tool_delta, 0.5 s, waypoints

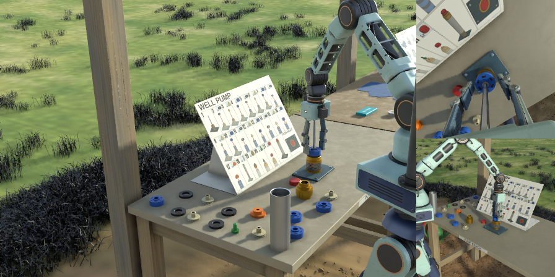R 375 749 1864, 0 100 0, 87 0 50, 66. Base. Camera 1656, -2 35 94, 100 4 0

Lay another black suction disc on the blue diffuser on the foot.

R463453455500500500500 B500500500
